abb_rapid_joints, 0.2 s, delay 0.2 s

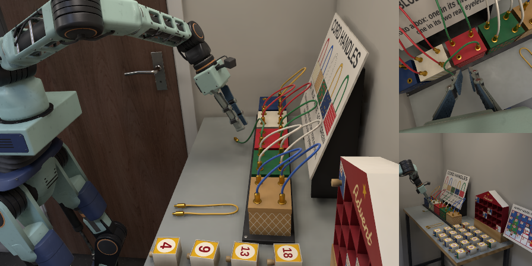R joints 29 68 71 106 78 -65 93, 612 135 122, 46 -9 -88, -19 -98 0, 20. Torso joints 415. Base. Camera 725 -816 584, -22 86 -45, 98 19 -11
MoveAbsJ [29.1,67.7,71.4,106.3,77.5,-65.4,93.2], vmax, fine, tool0;
g_MoveTo 20.5;
Set_torso [415.3];
Set_base [0.0,0.0,0.0];

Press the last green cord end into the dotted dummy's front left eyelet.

MoveAbsJ [18.9,74.7,74.3,83.0,100.8,-76.7,88.7], vmax, fine, tool0;
Set_torso [413.7];
Set_base [0.0,0.2,0.0];
